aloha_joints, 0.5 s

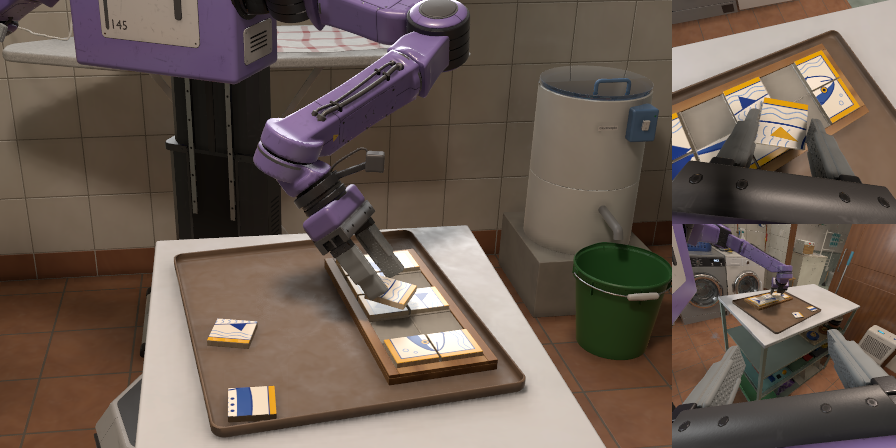R joints 137 128 52 142 115 78 -101, 321 -207 305, 22 95 -23, 93 -13 34, 94. L joints 60 78 102 102 6 114 81, 456 552 72, 1 65 -76, 100 -1 0, 54. Torso joints 789. Camera 1464 895 643, -84 -34 -42, -38 93 1
[1.052, 1.359, 1.773, 1.776, 0.106, 1.981, 1.419, 0.57, 2.387, 2.240, 0.906, 2.487, 2.015, 1.353, -1.755, 1.00, 0.789]

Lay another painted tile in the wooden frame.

[1.157, 1.110, 1.767, 1.139, 0.156, 2.218, 1.463, 0.47, 2.387, 2.241, 0.908, 2.487, 2.016, 1.356, -1.756, 1.00, 0.789]
